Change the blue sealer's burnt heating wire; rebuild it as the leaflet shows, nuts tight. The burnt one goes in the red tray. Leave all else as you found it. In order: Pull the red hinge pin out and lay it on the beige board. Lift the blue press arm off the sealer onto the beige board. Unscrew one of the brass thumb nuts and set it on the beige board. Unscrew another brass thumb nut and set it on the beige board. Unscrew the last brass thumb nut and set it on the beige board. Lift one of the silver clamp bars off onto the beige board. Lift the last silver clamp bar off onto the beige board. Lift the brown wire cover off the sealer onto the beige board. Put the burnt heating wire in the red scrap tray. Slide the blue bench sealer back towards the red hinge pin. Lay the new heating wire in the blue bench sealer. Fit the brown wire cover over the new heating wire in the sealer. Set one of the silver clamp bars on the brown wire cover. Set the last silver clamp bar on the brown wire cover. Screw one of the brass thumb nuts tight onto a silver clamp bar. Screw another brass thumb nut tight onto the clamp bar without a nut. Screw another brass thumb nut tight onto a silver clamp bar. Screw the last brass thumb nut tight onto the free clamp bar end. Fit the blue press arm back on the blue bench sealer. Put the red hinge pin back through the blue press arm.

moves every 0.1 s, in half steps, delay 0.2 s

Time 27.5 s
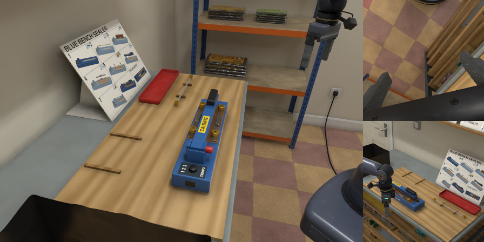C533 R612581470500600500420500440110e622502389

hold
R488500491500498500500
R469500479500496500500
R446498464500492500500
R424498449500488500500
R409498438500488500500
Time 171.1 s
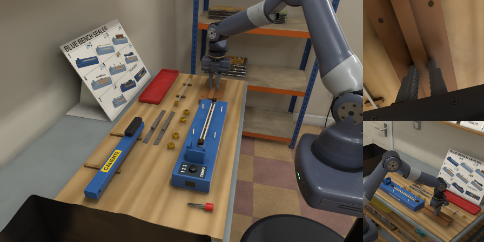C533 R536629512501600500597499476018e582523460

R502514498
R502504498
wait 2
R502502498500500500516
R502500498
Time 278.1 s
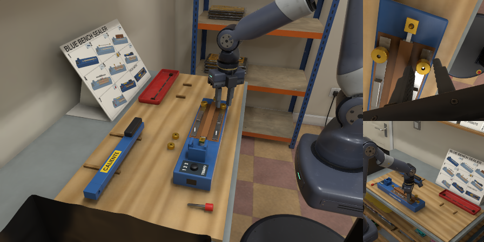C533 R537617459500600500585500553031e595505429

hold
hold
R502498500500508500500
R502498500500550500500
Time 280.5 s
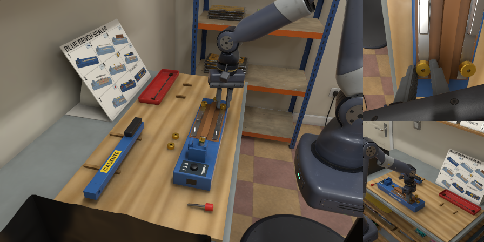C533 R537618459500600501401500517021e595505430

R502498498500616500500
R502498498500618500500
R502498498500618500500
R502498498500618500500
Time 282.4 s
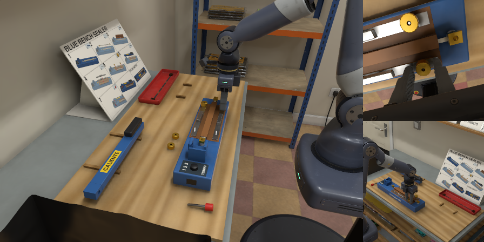C533 R537617459500600500510500599031e595505429

R502500500498396500500
R500500500498396500500
R500500502500396500500
R502498500500396502500
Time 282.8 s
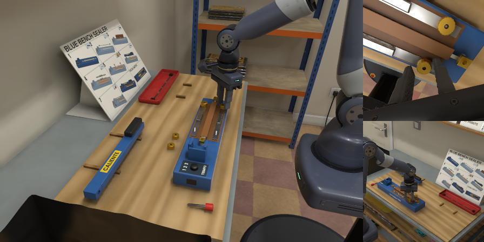C533 R537616459500600500437500578031e595505429

R502498500500394500500
R500500500500396500500
R500500500498396500500
R502500502498396500500
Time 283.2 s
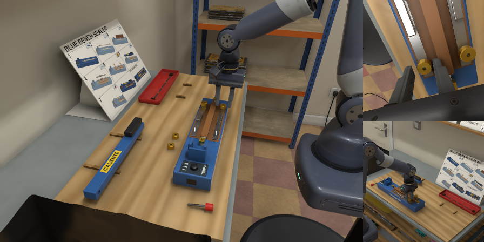C533 R537616459500600501400500510031e595505429

R502502502500396500500
R500506500500398500500
R500506500500420500480
R502504500500462500500
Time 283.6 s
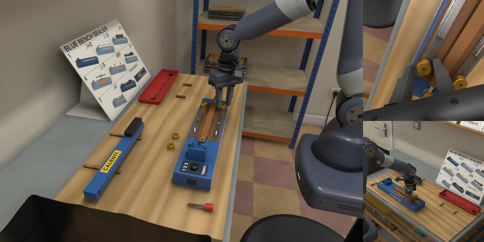C533 R537617459500600500423500436031e595505429

R502500500500490500500
hold
hold
hold
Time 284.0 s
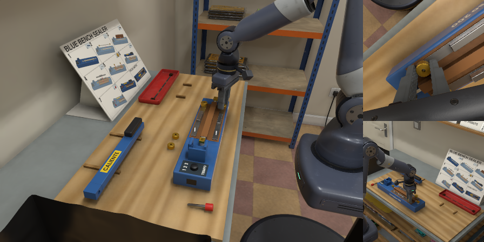C533 R537618459500600500443500418021e595505430

R502500500500524500500
R502500500500566500500
R502500500500594500500
R502500500500602500500
R502500500500604500500
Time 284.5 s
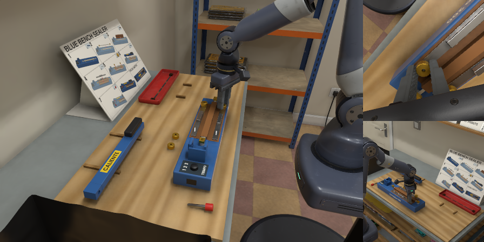C533 R537618459500600500419500441021e595505430

R502500500500606500500
R502500500500606500500
R502500500500604500500
R502500500500604500500
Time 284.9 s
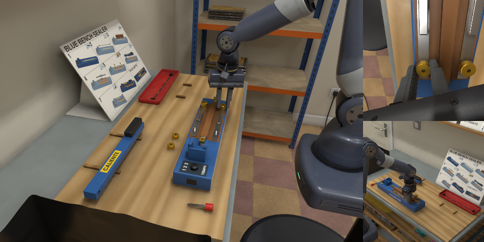C533 R537618459500600500403500526021e595505430

R502500500500604498500
R502500500500602498500
R502500500500604500500
R502500500500608500500
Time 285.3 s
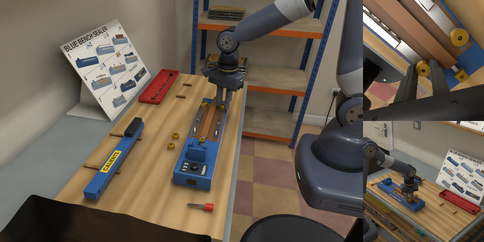C533 R537618459500600500441500581021e595505430

R502500500500608500500
R502498500500582500500
R502498500500540500500
hold
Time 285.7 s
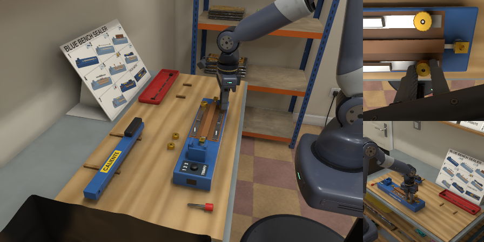C533 R537618459500600500519500598022e595505430

hold
R500498500500502500500
hold
R500498500500502500512
hold
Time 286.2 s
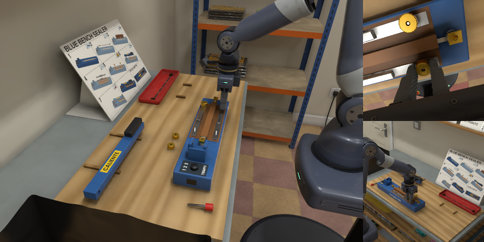C533 R537618459500600500524500597021e595505430

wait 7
R500500500
hold
hold
R502500500
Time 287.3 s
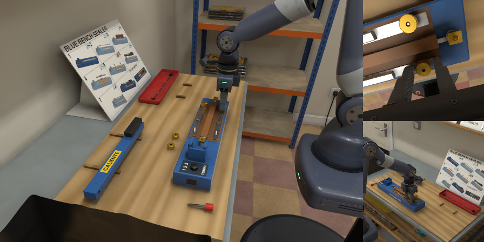C533 R537618459500600500525500597033e595505430

R502496500500498500500
R500480500500492500500
R496464496500480500500
R481466481500446500500
R462478466500414500500
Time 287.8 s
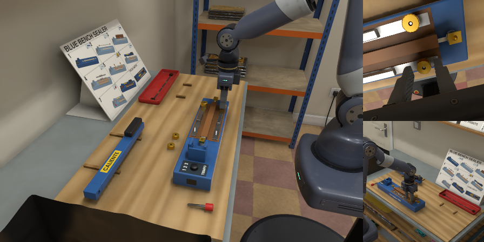C533 R537614459500600500517500599033e597504428

R452490458500400500500
R450498456498396500500
R450500456498394500500
R450500456498394502500
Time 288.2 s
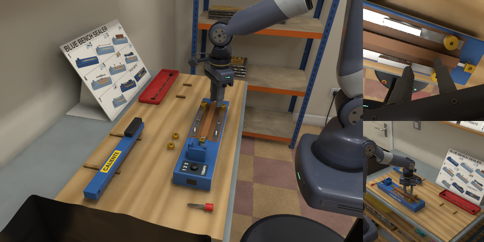C533 R527611450501600500448500586033e592505426

R450500454500394500500
R450500454500396500500
R450500454498396500500
R450498454498396500500
